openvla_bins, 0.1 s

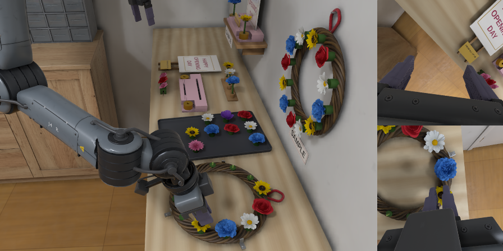R 35 196 666, 36 70 61, 12 62 -78, 13. L -191 -456 1320, 15 78 61, 64 39 -66, 94. Base. Camera 644, 0 -78 -62

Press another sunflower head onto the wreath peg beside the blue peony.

128 131 130 128 128 128 34 128 128 128 128 128 128 255 128 128 128
